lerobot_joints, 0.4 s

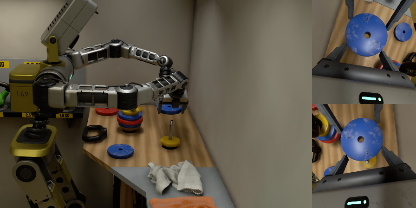R joints 90 7 -84 51 -69 75 -54, 562 50 169, -5 51 -86, 100 9 0, 100. L joints 102 38 -106 74 -53 65 -56, 553 141 169, 5 -51 -86, -99 -12 1, 98. Torso joints 427. Base. Camera 330 -1621 813, 9 94 -34, 100 -7 6
{"right_j1.pos": 89.6, "right_j2.pos": 7.1, "right_j3.pos": -84.5, "right_j4.pos": 50.8, "right_j5.pos": -69.2, "right_j6.pos": 75.0, "right_j7.pos": -54.1, "right_grip.pos": 91, "left_j1.pos": 101.7, "left_j2.pos": 38.3, "left_j3.pos": -106.1, "left_j4.pos": 74.1, "left_j5.pos": -53.0, "left_j6.pos": 65.4, "left_j7.pos": -56.2, "left_grip.pos": 89, "t1.pos": 427.0, "forward.pos": 0.0, "left.pos": 0.0, "turn_left.pos": 0.0}

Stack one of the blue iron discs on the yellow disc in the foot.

{"right_j1.pos": 88.2, "right_j2.pos": 12.1, "right_j3.pos": -82.1, "right_j4.pos": 48.2, "right_j5.pos": -66.4, "right_j6.pos": 80.2, "right_j7.pos": -66.2, "right_grip.pos": 83, "left_j1.pos": 102.3, "left_j2.pos": 29.4, "left_j3.pos": -108.1, "left_j4.pos": 74.5, "left_j5.pos": -53.1, "left_j6.pos": 56.2, "left_j7.pos": -46.0, "left_grip.pos": 84, "t1.pos": 427.4, "forward.pos": 0.0, "left.pos": 0.0, "turn_left.pos": 0.0}
